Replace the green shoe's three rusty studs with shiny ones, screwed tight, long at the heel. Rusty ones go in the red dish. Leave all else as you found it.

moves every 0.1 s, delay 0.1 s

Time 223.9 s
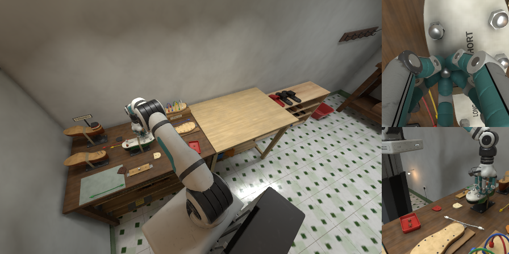C549 R406714417500600500421500439011t500487646i513495647m508511646r492511646l488496646e460598348

R501499499500551500500
R501499499500551500500m493488493
R501499499500551500500
R501499499500551500500
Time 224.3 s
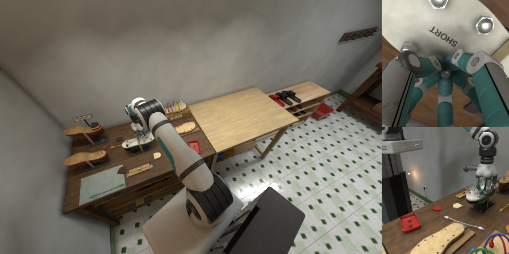C549 R406714417500600500401500513011t500487646i513495647m508511647r492511646l488496646e460598348

R501499499500550500500
R501499499500550501500
R501499499500551501500i487508492m494487492r508489492l513502493
R500499500500551500500
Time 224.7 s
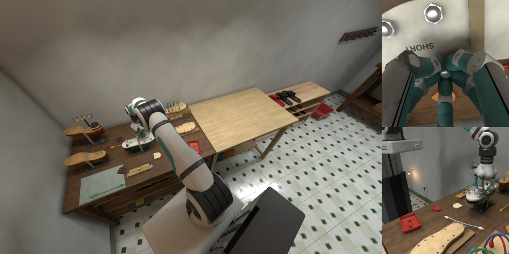C549 R406714417500600500438500578011t500487646i513495647m508511647r492511646l488496646e460597348

R500499500500551500500
R501499499500551500500
R501499499500551500500
R501499500500550500500
